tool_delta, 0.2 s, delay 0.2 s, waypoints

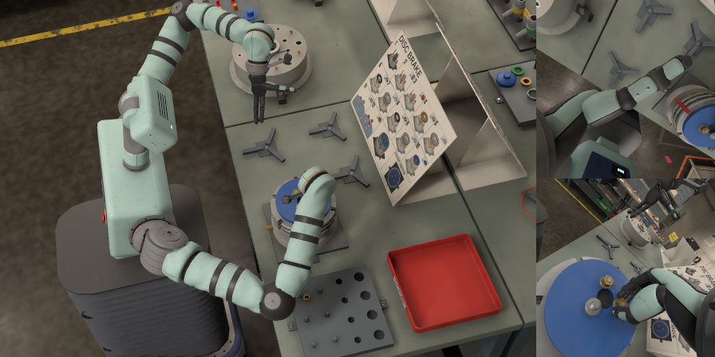R 6 1517 1057, 0 100 -1, -3 1 100, 16, tips 13 25 104, 19 52 106, 4 55 105. L -121 1433 1276, 0 42 -91, 19 -89 -41, 71, tips 101 -4 42, 19 -89 104, 4 -85 108. Base. Camera 2545, -6 80 59, 100 7 0

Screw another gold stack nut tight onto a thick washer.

R499499500500500446509t500496500i500506500m500504500 L500500500500500500501t500500500i500499500m500499499 B499500500
